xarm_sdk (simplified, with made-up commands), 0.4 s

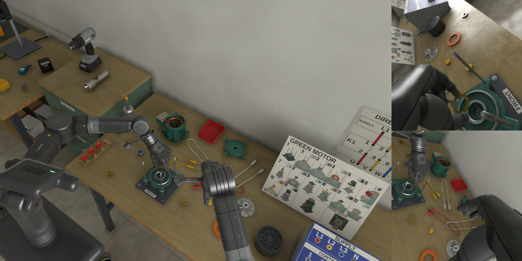R 422 -249 391, 0 0 -100, 82 58 0, 96, tips 15 -12 123, 21 106 124, 4 106 125, -13 107 122, -28 104 102. L 523 32 131, -1 0 -100, 1 100 0, 16, tips 15 -27 125, 15 -72 125, 6 -43 70, -10 -40 62, -21 -40 56. Base. Camera -37 -466 1225, 57 34 -75, 56 -83 5
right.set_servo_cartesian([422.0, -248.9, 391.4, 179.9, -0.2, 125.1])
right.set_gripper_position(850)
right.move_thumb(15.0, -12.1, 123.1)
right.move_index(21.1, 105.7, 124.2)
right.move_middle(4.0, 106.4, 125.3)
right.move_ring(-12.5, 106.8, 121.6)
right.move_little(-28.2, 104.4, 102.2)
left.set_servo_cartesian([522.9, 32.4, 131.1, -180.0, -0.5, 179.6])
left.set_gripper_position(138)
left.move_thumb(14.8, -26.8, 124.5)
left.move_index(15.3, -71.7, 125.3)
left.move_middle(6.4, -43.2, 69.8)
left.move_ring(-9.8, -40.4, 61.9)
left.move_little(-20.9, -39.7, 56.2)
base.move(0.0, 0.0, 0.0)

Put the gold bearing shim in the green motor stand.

right.set_servo_cartesian([421.9, -248.9, 391.4, 179.9, -0.1, 125.1])
right.move_thumb(14.9, -12.0, 123.1)
right.move_index(21.1, 105.6, 124.3)
right.move_middle(3.9, 106.3, 125.3)
right.move_ring(-12.6, 106.7, 121.6)
right.move_little(-28.2, 104.3, 102.2)
left.set_servo_cartesian([523.1, 35.1, 118.0, -179.8, -0.1, 179.6])
left.set_gripper_position(8)
left.move_thumb(14.4, -31.7, 123.8)
left.move_index(15.0, -68.2, 125.1)
left.move_middle(6.3, -43.2, 70.5)
left.move_ring(-9.9, -40.2, 62.3)
left.move_little(-20.5, -39.8, 56.1)
base.move(0.0, -0.1, 0.0)
